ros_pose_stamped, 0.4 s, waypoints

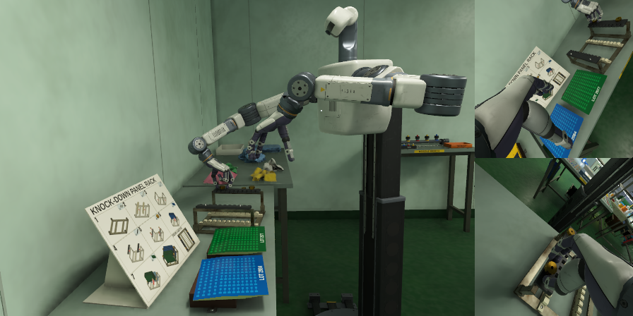R 514 -306 950, 0 0 -100, -96 28 0, 34, tips 15 22 124, 24 71 125, 7 71 125, -10 40 66, -21 39 60. L 477 295 1174, 0 -1 -100, -64 77 0, 96, tips 15 12 123, 21 -106 124, 4 -106 125, -13 -107 122, -28 -104 102. Base. Camera 816 1234 1336, -24 -96 -16, -97 25 -5
right_pose: {position: {x: 0.5136, y: -0.3063, z: 0.9501}, orientation: {x: 0.601, y: -0.799, z: 0.001, w: 0.002}}
right_gripper: {position: 0.0335}
right_thumb: {thumb_x: 0.0152, thumb_y: 0.0223, thumb_z: 0.1242}
right_index: {index_x: 0.0236, index_y: 0.0710, index_z: 0.1251}
right_middle: {middle_x: 0.0067, middle_y: 0.0708, middle_z: 0.1254}
right_ring: {ring_x: -0.0097, ring_y: 0.0404, ring_z: 0.0663}
right_little: {little_x: -0.0214, little_y: 0.0388, little_z: 0.0599}
left_pose: {position: {x: 0.4767, y: 0.2952, z: 1.1735}, orientation: {x: 0.340, y: -0.940, z: 0.003, w: 0.001}}
left_gripper: {position: 0.0960}
left_thumb: {thumb_x: 0.0151, thumb_y: 0.0120, thumb_z: 0.1231}
left_index: {index_x: 0.0211, index_y: -0.1057, index_z: 0.1242}
left_middle: {middle_x: 0.0040, middle_y: -0.1062, middle_z: 0.1253}
left_ring: {ring_x: -0.0125, ring_y: -0.1069, ring_z: 0.1215}
left_little: {little_x: -0.0281, little_y: -0.1044, little_z: 0.1022}
base: {forward: 0.0000, left: 0.0000, turn_left: 0.000}

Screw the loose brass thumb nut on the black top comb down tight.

right_pose: {position: {x: 0.5138, y: -0.3076, z: 0.9499}, orientation: {x: 0.602, y: -0.799, z: 0.003, w: 0.002}}
right_gripper: {position: 0.0337}
right_thumb: {thumb_x: 0.0152, thumb_y: 0.0224, thumb_z: 0.1242}
right_index: {index_x: 0.0235, index_y: 0.0712, index_z: 0.1251}
right_ring: {ring_x: -0.0098, ring_y: 0.0405, ring_z: 0.0664}
right_little: {little_x: -0.0214, little_y: 0.0388, little_z: 0.0598}
left_pose: {position: {x: 0.4766, y: 0.2942, z: 1.1741}, orientation: {x: 0.340, y: -0.940, z: 0.003, w: 0.000}}
base: {forward: 0.0000, left: -0.0001, turn_left: 0.000}
